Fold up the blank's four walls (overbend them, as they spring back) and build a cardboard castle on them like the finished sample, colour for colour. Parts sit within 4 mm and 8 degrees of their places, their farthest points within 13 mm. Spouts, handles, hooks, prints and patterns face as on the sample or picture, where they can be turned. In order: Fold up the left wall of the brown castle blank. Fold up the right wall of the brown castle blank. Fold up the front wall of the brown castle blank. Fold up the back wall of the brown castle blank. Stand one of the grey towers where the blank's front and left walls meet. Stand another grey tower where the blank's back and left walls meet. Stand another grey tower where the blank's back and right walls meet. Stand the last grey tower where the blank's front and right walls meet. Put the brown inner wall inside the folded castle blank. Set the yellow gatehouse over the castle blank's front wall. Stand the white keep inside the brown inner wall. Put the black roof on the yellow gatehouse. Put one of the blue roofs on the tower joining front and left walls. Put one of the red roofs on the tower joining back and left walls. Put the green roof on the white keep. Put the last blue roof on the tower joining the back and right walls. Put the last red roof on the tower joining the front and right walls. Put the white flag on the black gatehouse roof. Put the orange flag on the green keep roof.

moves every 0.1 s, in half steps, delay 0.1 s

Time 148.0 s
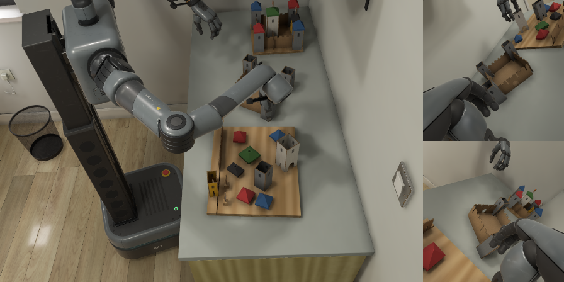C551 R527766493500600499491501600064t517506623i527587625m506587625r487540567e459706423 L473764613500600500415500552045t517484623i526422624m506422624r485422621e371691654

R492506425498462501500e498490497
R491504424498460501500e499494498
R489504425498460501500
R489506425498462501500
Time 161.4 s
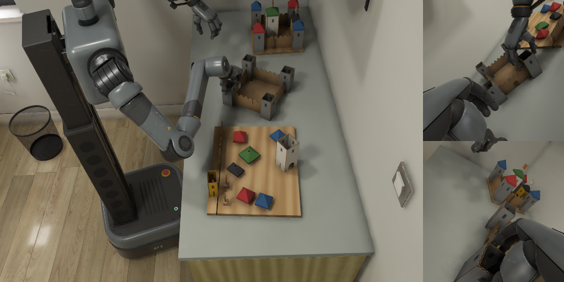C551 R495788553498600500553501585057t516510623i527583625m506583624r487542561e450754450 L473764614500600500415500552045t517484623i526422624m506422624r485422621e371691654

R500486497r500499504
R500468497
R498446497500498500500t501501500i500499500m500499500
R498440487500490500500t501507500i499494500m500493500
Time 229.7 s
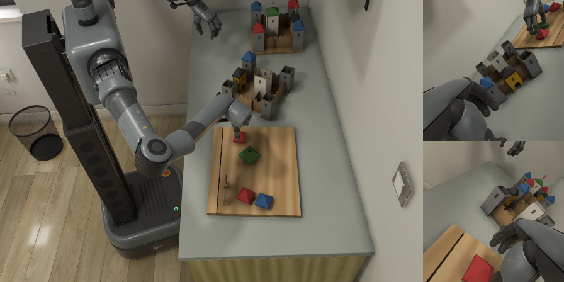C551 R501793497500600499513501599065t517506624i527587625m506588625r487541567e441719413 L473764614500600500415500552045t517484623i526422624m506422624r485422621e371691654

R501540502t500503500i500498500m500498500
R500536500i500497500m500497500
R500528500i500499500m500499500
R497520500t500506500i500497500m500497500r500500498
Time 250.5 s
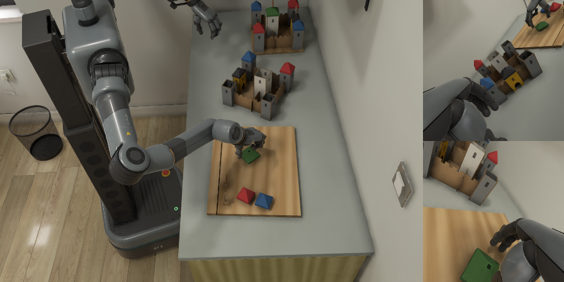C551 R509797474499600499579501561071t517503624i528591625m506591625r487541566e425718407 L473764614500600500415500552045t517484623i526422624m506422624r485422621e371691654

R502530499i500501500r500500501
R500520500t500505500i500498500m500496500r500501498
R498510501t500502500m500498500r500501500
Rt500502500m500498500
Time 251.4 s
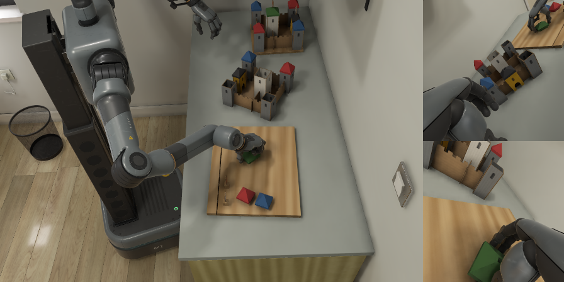C551 R509803474500600499579501561062t517507624i527586625m506585625r487541567e425723408 L473764613500600500415500552045t517484623i526422624m506422624r485422621e371691654

Rt500505500i500495500m500495500
Ri500495500m500495500
Rt500499500i500499500m500500499
Rt500503500i500499500m500499500
Rt501509500i500498500m500497500r500500497
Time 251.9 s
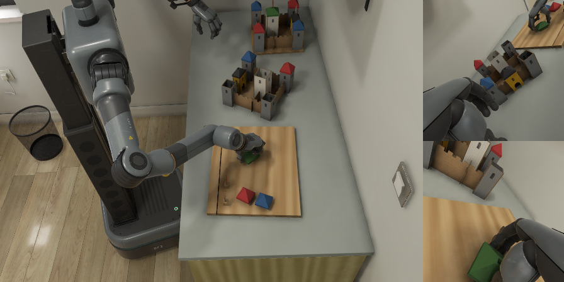C551 R509803474500600499579501561057t517508624i527582625m506582625r487541567e425723408 L473764613500600500415500552045t517484623i526422624m506422624r485422621e371691654

Rt501512500i500496500m500495500
R500494500m500495499r500500497
R500488500t500511499i500494499m500494498r500500497
R500478500m500493499r500500497
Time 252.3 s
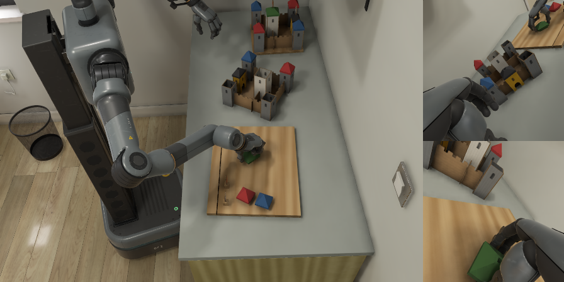C551 R509803474500600499579501561055t517511624i527582625m506582625r487541564e425723408 L473764613500600500415500552045t517484623i526422624m506422624r485422621e371691654

R500472500m500494499r500500497
R499476498t501511499r500500497
R498484501
Rr500501497
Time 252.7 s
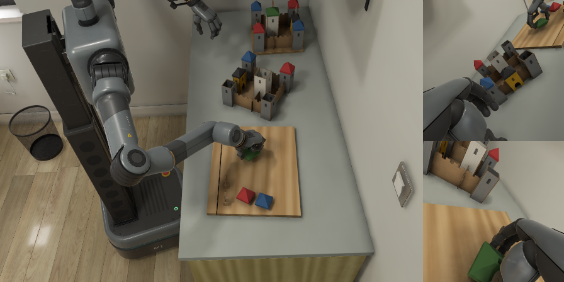C551 R509798474500600499579501561055t516510624i527581624m506581624r487541560e425719407 L473764614500600500415500552045t517484623i526422624m506422624r485422621e371691654

R500498500
hold
hold
R501490502
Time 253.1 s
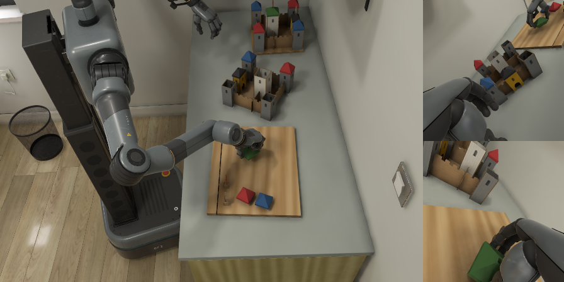C551 R509797474500600499579501561055t516510624i527581624m506581624r487542557e425718407 L473764613500600500415500552045t517484623i526422624m506422624r485422621e371691654

R500480507500498500500
R505470528500496500500i500495500r500501499
R512462552500492500500
R518460578500490500500
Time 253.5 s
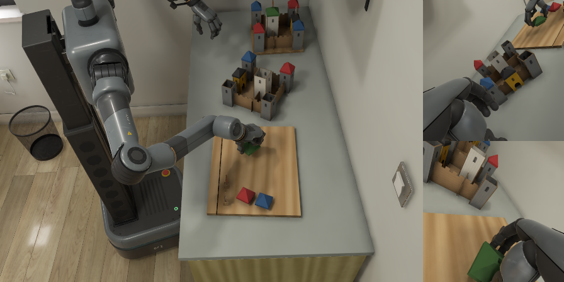C551 R510792478500600499578501563055t516510624i527581624m506581624r486542556e427717407 L473764613500600500415500552045t517484623i526422624m506422624r485422621e371691654

R522460594500488500500
R522460602500486500500
R521458600500486500500
R521458600500486500500
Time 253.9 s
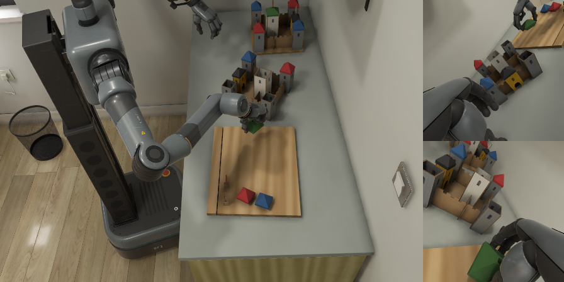C551 R515784498500600499572501570055t517510624i527581625m506581624r486543556e438724413 L473764614500600500415500552045t517484623i526422624m506422624r485422621e371691654

R521458600500486500500
R521460600500486500500
R523460599500486500500
R523460599500486500500
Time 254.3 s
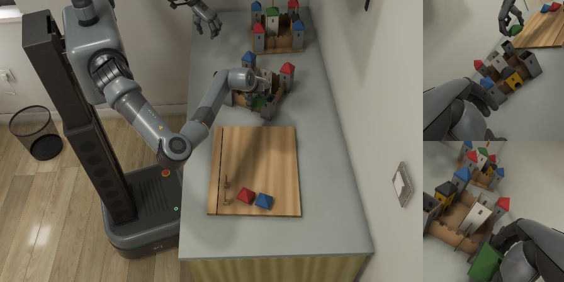C551 R521774522499600498563502578055t517510624i527581625m506581624r486543556e456731430 L473764614500600500415500552045t517484623i526422624m506422624r485422621e371691654

R521458600500486500500
R521458600500488500500
R521460600500488500500
R520470596500488500500
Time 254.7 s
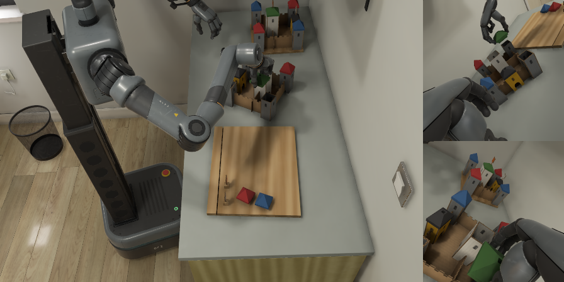C551 R526766544499600497555503583055t517510624i527581625m506581624r486543556e469731448 L473764614500600500415500552045t517484623i526422624m506422624r485422621e371691654

R519482587502488499500
R514506561502492499500
R507528534502496499500
R505534514502498499500
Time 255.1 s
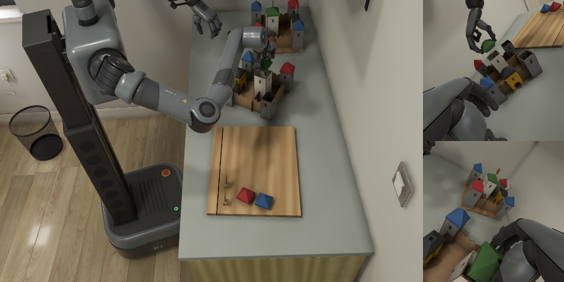C551 R529765557499600497550503587055t517510624i527581625m506581624r486543556e474730460 L473764614500600500415500552045t517484623i526422624m506422624r485422621e371691654

R502528503
R500516500
R499506498500500500500
hold
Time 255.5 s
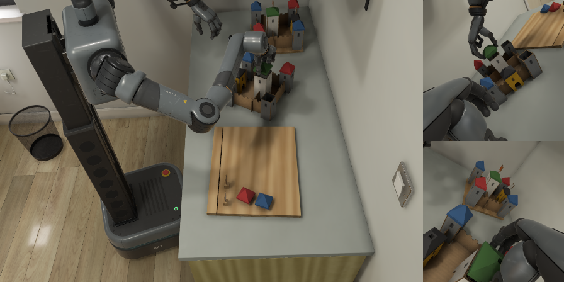C551 R529770558499600498549503587055t517510624i527581625m506581624r486543556e473732462 L473764613500600500415500552045t517484623i526422624m506422624r485422621e371691654

R500498500
hold
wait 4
R501504502502500499500
R501510502500498497500
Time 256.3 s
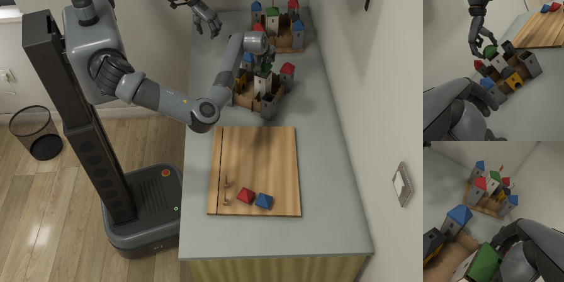C551 R530771558500600498549502587055t517510624i527581625m506581624r486543556e473732462 L473764614500600500415500552045t517484623i526422624m506422624r485422621e371691654

R500516500500498497500
R500518500
R499520498
R499518498
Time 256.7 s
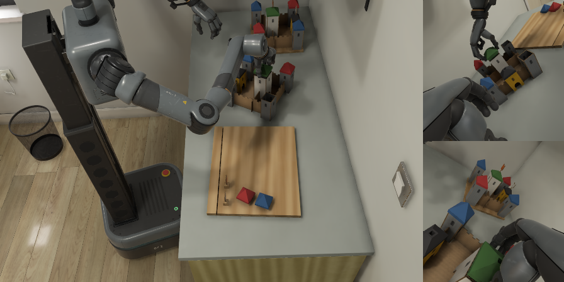C551 R530774559501600498549501587055t517510624i527581625m506581624r486543556e472734462 L473764614500600500415500552045t517484623i526422624m506422624r485422621e371691654

R499516498
R497512500
hold
hold
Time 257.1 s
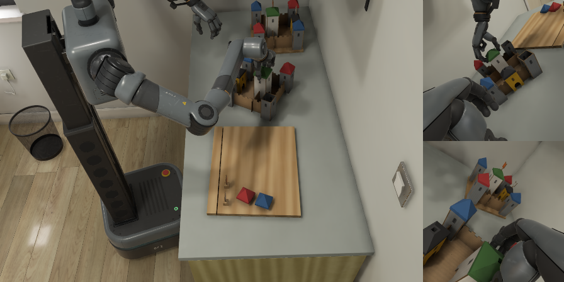C551 R529776558501600498549501587054t517510624i527581625m506581624r486543556e472735462 L473764614500600500415500552045t517484623i526422624m506422624r485422621e371691654

R500504500
hold
Rt501508500i500496500m500496500
Rt500503500i500499500m500499500
Rt500499500i500501500m500501500
Rt500499500i500501500m500501500
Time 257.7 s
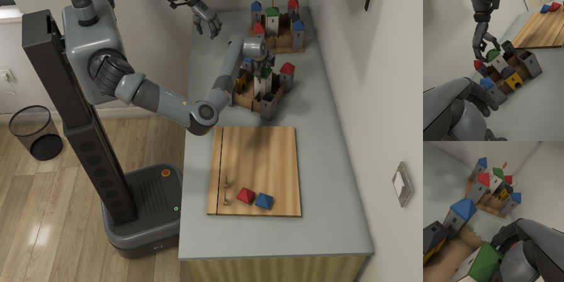C551 R529776558501600498549501587056t516509624i527582625m506582625r486543556e471735462 L473764613500600500415500552045t517484623i526422624m506422624r485422621e371691654

Rt500498500i500502500m500502500
Rt500498500i500503500m500502500
Rt500495500i501506500m500506500r500499502
Ri501506500m500506500r500499505
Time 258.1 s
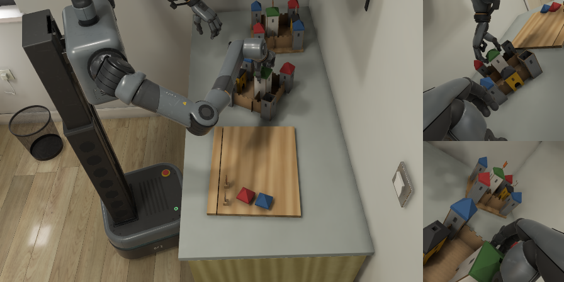C551 R529777558501600498549501587061t516507624i527585625m506584625r486543556e471735462 L473764614500600500415500552045t517484623i526422624m506422624r485422621e371691654

Rr500498507
Rr500498506
R500498500t501498500i500502500m500502500r500499505
R499488498m500502500
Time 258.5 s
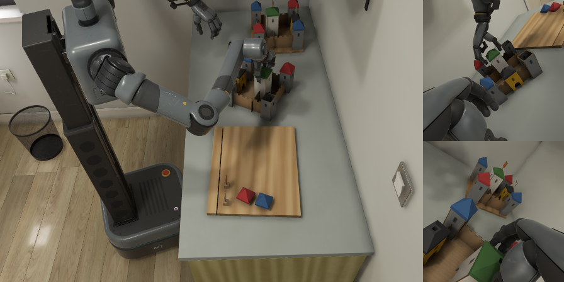C551 R529777558501600498549501587070t516503624i528590625m506590625r487540564e471735462 L473764614500600500415500552045t517484623i526422624m506422624r485422621e371691654

R499476498r500500502
R500458493
R500444483t500503500i500497500m500497500r500500501e509474481
R497442461t500504500i500498500m500498500
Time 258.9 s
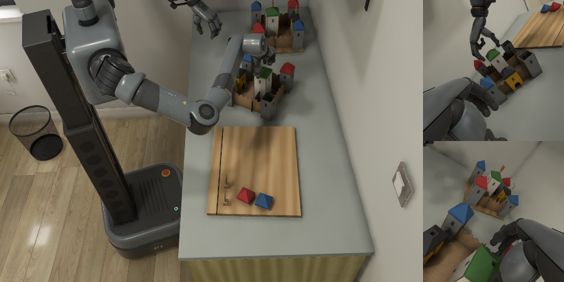C551 R529770557501600498548501587072t517502624i528591625m506591625r487540566e472733461 L473764614500600500415500552045t517484623i526422624m506422624r485422621e371691654

R495450437t500502500i500498500
R494476414500498500500i500499500m500499500
R493498400
R492516391
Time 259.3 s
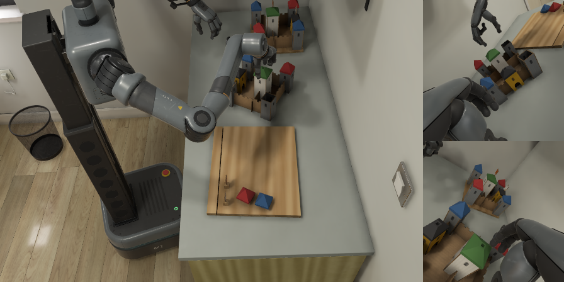C551 R528762543501600498548501588067t517505624i527589625m506589625r487540567e471729450 L473764614500600500415500552045t517484623i526422624m506422624r485422621e371691654

R493522393500498503500
R493526393
R493524393500498500500
R493524393500498500500
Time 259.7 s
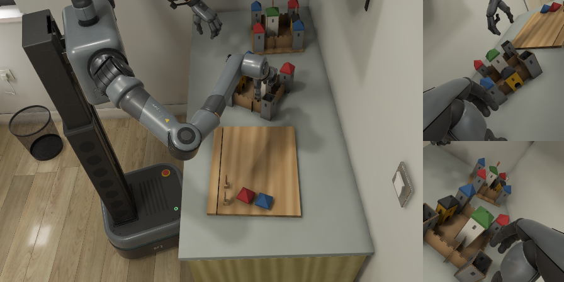C551 R526767517501600499547501588067t517505624i527589625m506589625r487540567e457726428 L473764614500600500415500552045t517484623i526422624m506422624r485422621e371691654

R493524393
R494526394500498503500e448460443
R493526393
R493524393
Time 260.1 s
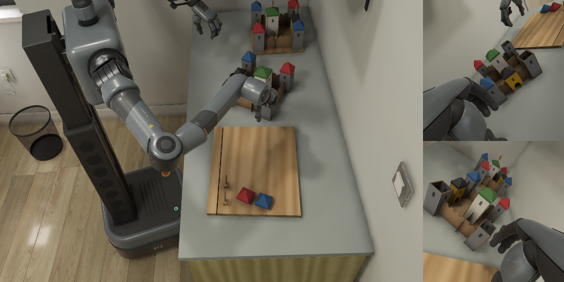C551 R524772494500600499546501589067t517505624i527589625m506589625r487540567e446718416 L473764613500600500415500552045t517484623i526422624m506422624r485422621e371691654

R493526393500498500500
R493526393
R493526393
R493524393500498503500
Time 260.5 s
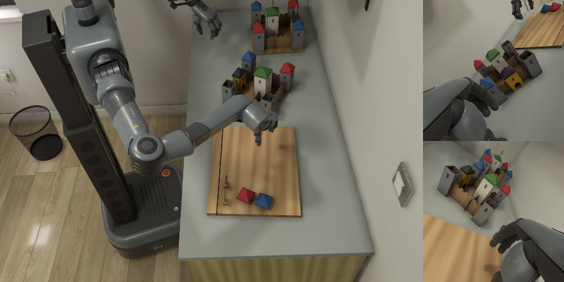C551 R522777473501600500545500589067t517505624i527589625m506589625r487540567e438713410 L473764613500600500415500552045t517484623i526422624m506422624r485422621e371691654

R493524393
R495524391
R493526393498498501500
R492526391
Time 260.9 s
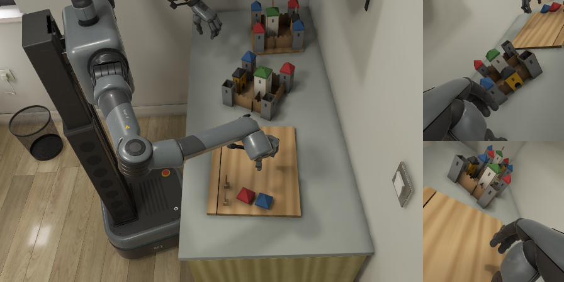C551 R520783447500600500543500590067t517505624i527589625m506589625r487540567e430711407 L473764614500600500415500552045t517484623i526422624m506422624r485422621e371691654

R493524393500498500500e488508496
R495524406
R495522423
R497522453
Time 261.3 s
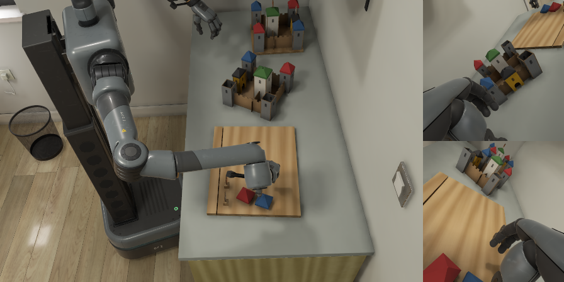C551 R519787429500600500543500590067t517505624i527589625m506589625r487540567e428712406 L473764613500600500415500552045t517484623i526422624m506422624r485422621e371691654

R499520481
R499512496498498501500
hold
hold
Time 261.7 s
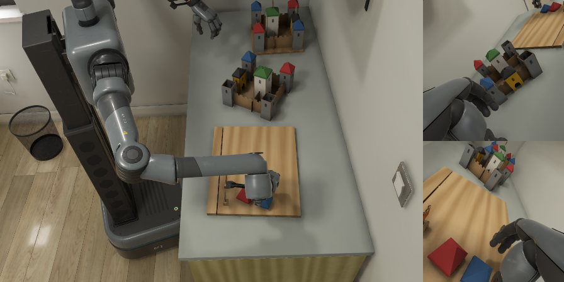C551 R518791424499600500542500591067t517505624i527589625m506589625r487540567e428716407 L473764613500600500415500552045t517484623i526422624m506422624r485422621e371691654

R500500500
R500502500
R500508500500502500500
R500516497t500503500i500497500m500497500
R500528497t500504500i500498500m500498500
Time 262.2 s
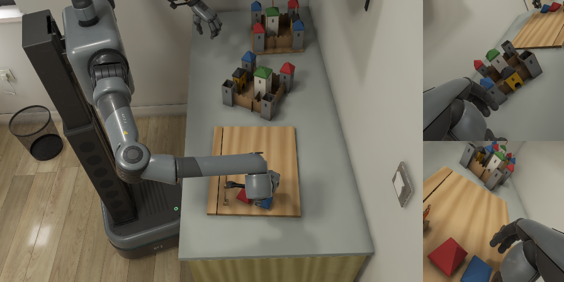C551 R518791424499600500542501591067t517505624i527589625m506589625r487540567e428716407 L473764613500600500415500552045t517484623i526422624m506422624r485422621e371691654

R500536500t500502500i500498500m500498500
R500538500
R500536500t500502500i500497500m500497500
R500528500t500503500i500498500m500499500
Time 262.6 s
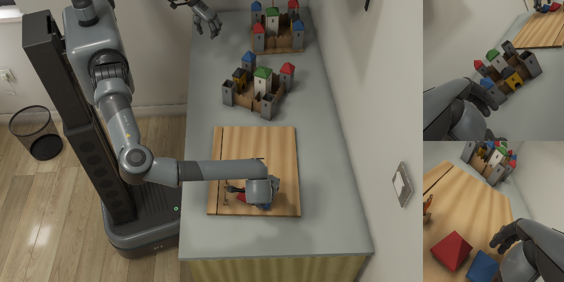C551 R518798424499600500542501591062t517508624i527586625m506586625r487540567e429721409 L473764613500600500415500552045t517484623i526422624m506422624r485422621e371691654

R500520500t500507500i500497500m500497500r500500498
Rt499500500i500499500m500499500r500500501
R498504501t500504500i500497500m500497500r500500499
Rt500499500i500499500m500499500r500500501
